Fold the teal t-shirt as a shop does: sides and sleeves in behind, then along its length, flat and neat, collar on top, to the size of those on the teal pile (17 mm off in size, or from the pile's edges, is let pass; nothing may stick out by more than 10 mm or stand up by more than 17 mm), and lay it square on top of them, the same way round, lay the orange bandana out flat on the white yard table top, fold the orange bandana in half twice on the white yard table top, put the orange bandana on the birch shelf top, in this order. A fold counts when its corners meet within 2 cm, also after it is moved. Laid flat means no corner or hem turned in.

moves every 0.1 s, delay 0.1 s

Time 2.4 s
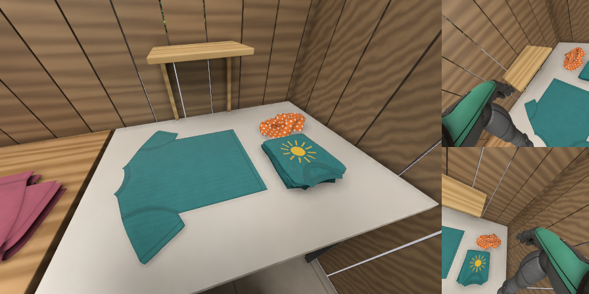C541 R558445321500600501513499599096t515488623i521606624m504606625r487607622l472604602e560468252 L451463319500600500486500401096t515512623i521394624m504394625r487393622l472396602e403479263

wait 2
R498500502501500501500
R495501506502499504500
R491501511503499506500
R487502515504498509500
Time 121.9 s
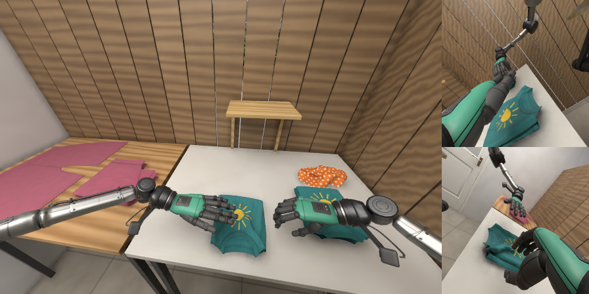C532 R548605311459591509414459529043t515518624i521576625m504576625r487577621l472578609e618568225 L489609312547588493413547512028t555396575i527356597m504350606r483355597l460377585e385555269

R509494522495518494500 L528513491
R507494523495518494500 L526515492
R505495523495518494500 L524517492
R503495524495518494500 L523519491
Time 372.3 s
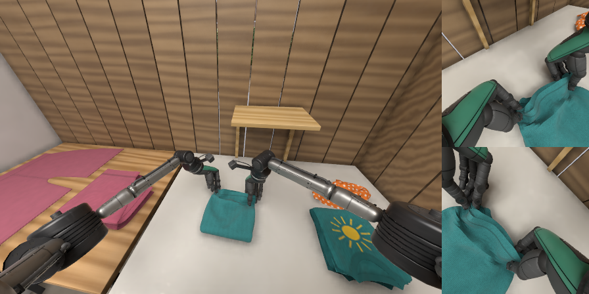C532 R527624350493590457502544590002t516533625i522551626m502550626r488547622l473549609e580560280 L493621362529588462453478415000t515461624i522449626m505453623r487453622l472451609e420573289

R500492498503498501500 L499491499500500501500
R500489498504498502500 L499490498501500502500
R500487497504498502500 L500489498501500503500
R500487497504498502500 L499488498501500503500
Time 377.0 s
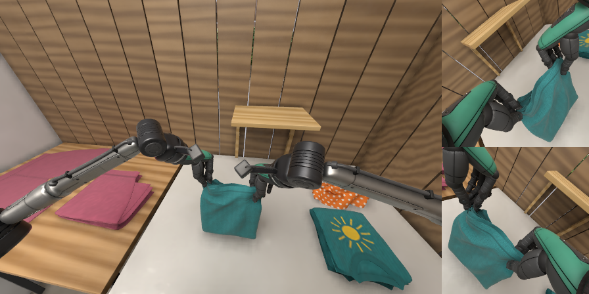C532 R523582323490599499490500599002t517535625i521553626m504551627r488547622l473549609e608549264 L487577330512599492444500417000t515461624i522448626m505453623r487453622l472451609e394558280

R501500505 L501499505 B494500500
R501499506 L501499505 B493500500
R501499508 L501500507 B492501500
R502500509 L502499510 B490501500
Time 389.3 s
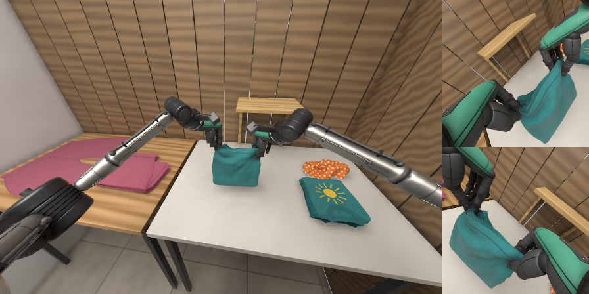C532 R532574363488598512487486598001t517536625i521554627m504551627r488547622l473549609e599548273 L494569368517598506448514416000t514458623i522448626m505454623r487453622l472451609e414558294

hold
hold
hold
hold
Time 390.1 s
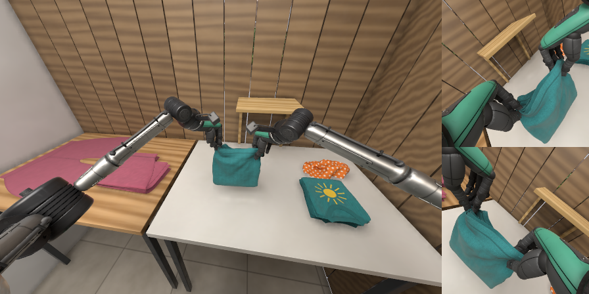C532 R531574363488598512487486598001t517536625i521554627m504551627r488547622l473549609e599548273 L494569368517598506448514416000t514458623i522448626m505454623r487453622l472451609e414558294

hold
R500500504 L500500504
R501500509 L501500509
R502501515 L503500515
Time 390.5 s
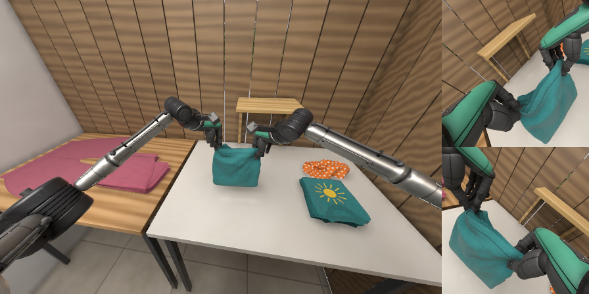C532 R532574363488598512487486598001t517536625i521554627m504551627r488547622l473549609e599548273 L494569369516598506448514416000t514458623i522448626m505454623r487453622l472451609e414558294

R503501520 L503501519
R504503524 L504501523
R504505524 L504503524
R504507522 L504504522
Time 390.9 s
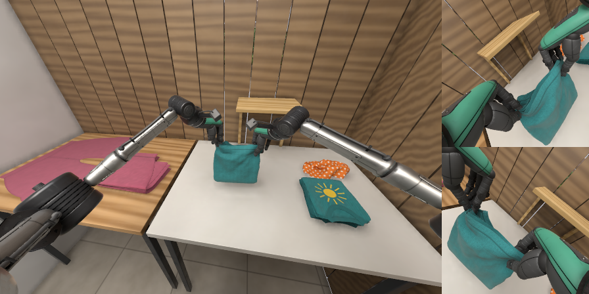C532 R533575371488599512487487598001t517536625i521554627m504551627r488547622l473549609e594548276 L495569376516598506448514416000t514458623i522448626m505454623r487453622l472451609e419557297

R503508518 L502505518
R502509511 L501505512501500500500
R501511505501500500500 L501507506
R500515501502500500500 L500512501
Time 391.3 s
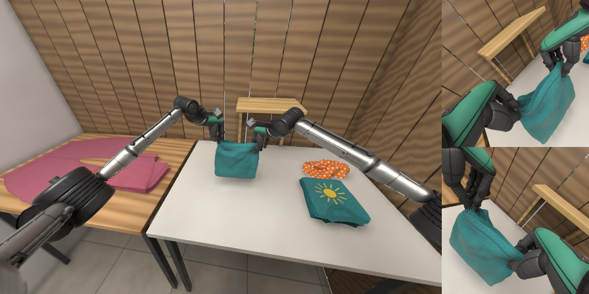C532 R534578378488599512487487598001t517536625i521554627m504551627r488547622l473549609e590549279 L497571384517598506448514416000t514458623i522448626m505454623r487453622l472451609e425556299

R500519500502501500500 L500517499502500499500
R500522499502501500500e503508496 L500520499
R500521499502500500500e504507496 L499521499502500499500
R499517496503500500500 L499517496502499499500e491509494
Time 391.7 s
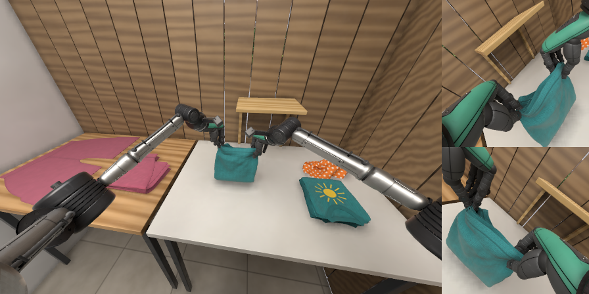C532 R534586379488598514488484598001t517536625i521554627m504551627r488547622l473549609e590552278 L497577384517598508448516416000t514458623i522448626m505454623r487453622l472451609e424559298

R499512492503500500500 L499513492503499498500e487508492
R498507485504500500500 L498509485504499498500
R497506478504499500500 L496508478504499498500
R496506474504499500500 L495507473504498498500
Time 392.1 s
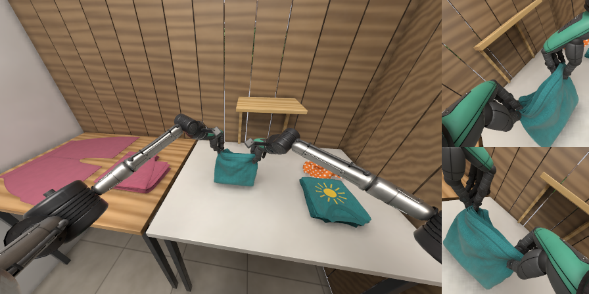C532 R533591376488597519488480597001t517536625i521554627m504551627r488547622l473549609e593555274 L496583381519597512449520416000t514458623i522448626m505453623r487453622l472451609e419562294

R496506474504499500500 L495507471504499498500
R496506475505500500500 L496507472505499498500
R496506476505500501500 L496508474505499498500
R496506476505500501500 L496508474505499498500
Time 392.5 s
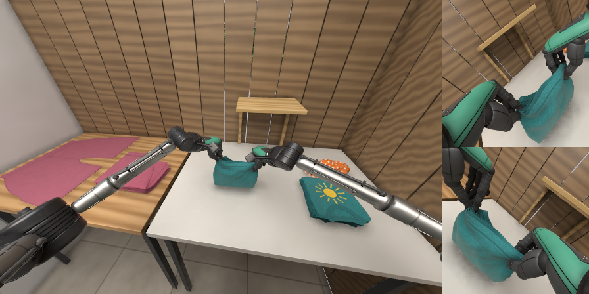C532 R532594366488596525487473595001t517536625i521554627m504551627r488547622l473549609e600559268 L495586371521596519451527417000t514458623i522448626m505453623r487453622l472451609e410567287

R496506476505500500500 L495508474504499498500
R496507476506501500500 L496508473505499497500
R496508476506501500500e509507485 L496509473505499497500
R497508476505500501500 L496510473505499498500
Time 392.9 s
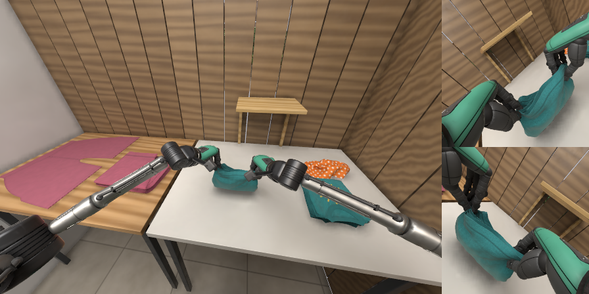C532 R530596357488594533488465593001t517536625i521554627m504551627r488547622l473549609e604563261 L493589361524593526454535418000t514458623i522448626m505453623r487453622l472451609e402571279

R497508476505500501500 L495510474505499498500
R496510476506500501500 L496512473505499497500
R496511476506500500500 L496513473505499497500
R496512476506500500500 L496515472505499498500
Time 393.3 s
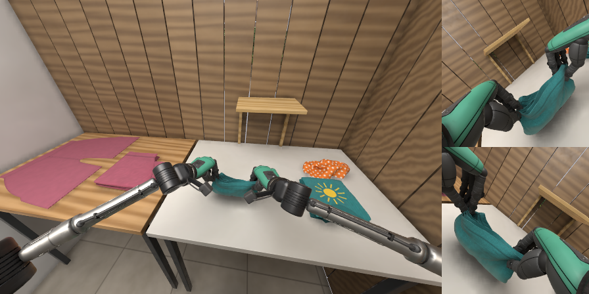C532 R529600347487590541489458590001t517536625i521554627m504551627r488547622l473549609e607566255 L491594350527590533456542421000t514458623i522448626m505453623r487453622l472451609e396574269

R496513476506500500500 L495516473506499498500
R496514476506500501500 L496517473506499497500e489505472
R497514477506500501500 L496518474506499497500
R497514478506499500500 L496518475506500497500
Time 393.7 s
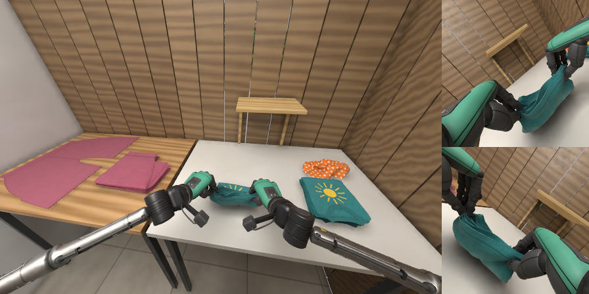C532 R528605338487586548489450586001t517536625i521554627m504551627r488547622l473549609e609571247 L490600340529586541459550424000t514458623i522448626m505453623r487453622l472451609e391576258

R496514479506499500500e502508484 L496518476506499497500
R497514480507500500500e501508485 L496518477505499498500
R497513481507500501500 L497518478505499498500
R497514481506499501500 L498518479506499498500
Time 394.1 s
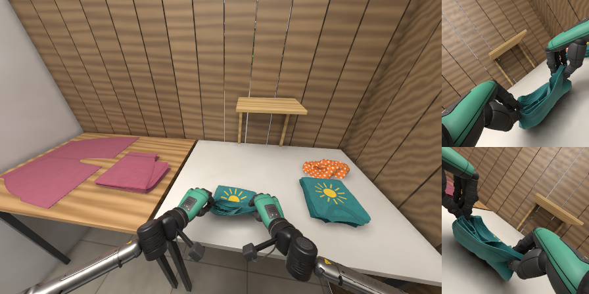C532 R526610330486582556488442581001t517536625i521554627m504551627r488547622l473549609e610575240 L488607330532582548462558428000t514458623i522448626m505453623r487453622l472451609e390580245

R497513482506499500500 L497518479506499497500
R498513483506500500500 L497517480506499497500
R498511485506500501500 L497516482506499498500
R498510487505500501500 L498513485505499498500
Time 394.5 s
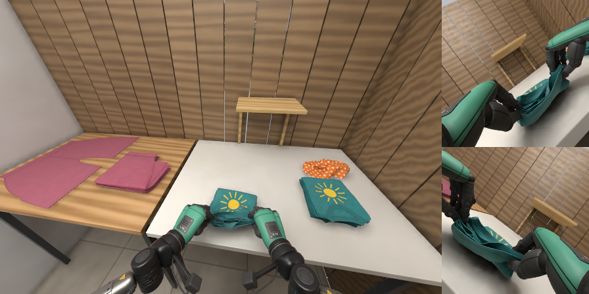C532 R525615323485576563488436576001t517536625i521554627m504552627r488547622l473549609e609578234 L487614322535576555465565432000t514458623i522447626m505453623r487453622l472451609e393585230

R498507489504500501500 L498510488504500498500
R499505491503500500500 L499507491
R499504493503500500500 L499506492502500499500
R499503495 L499503494502500499500
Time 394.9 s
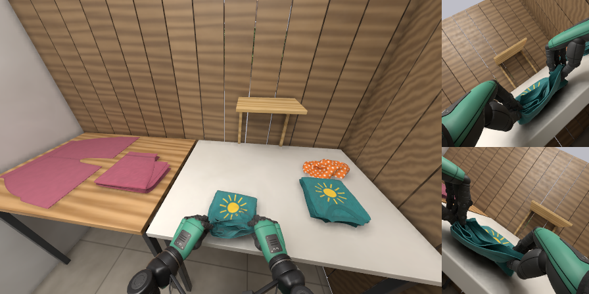C532 R524618318484572567489431571001t517537625i521554627m504552627r488547622l473549609e608580230 L486618317536572559467569436000t514458623i522447626m505453623r487453622l472451609e399588216

R499502496501500501500 L499502495e510502485
L499501498e504501494
Le502500498
R500500500 Le500500500
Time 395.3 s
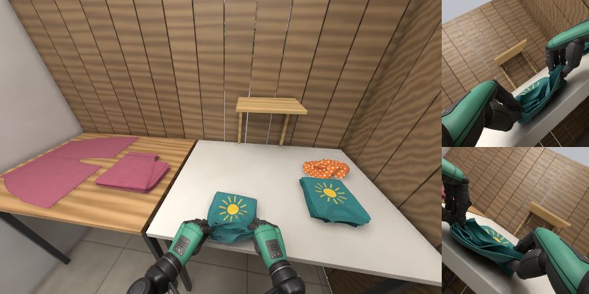C532 R524619317484571569489429570001t517537625i521554627m504552628r488547622l473549609e608581229 L486619315536571560468570437000t514458623i522447626m505453623r487453622l472451609e403589210

hold
hold
hold
hold
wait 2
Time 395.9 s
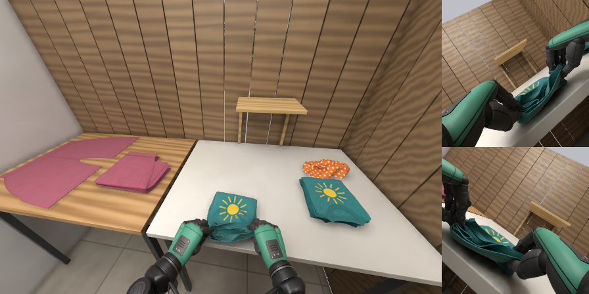C532 R524619317484571569489430570001t517537625i521554627m504552628r488547622l473549609e608581229 L486620315536571560468570437000t514458623i522447626m505453623r487453622l472451609e403589210

hold
R500500500498500499500t503539479i498474488 L501499500499500501500t506468482m500506497
R500501500496500499500t502529487i499483492m500492494r499506500l498505501 L501500500496500502500t504478489i497516492m500499499r500494501l499495501e482493521
R500501500495500499500t499506497i500501498m500507497r499513501l498512501 L500501500495500503500t502500498i499498498m499488502r499487501l498486501e478491527
R500502499494500499500t498489500i499513500m500516498r499521500l499518500 L499502500495500503500t502517502i501486499m499483502r499479500l499479501
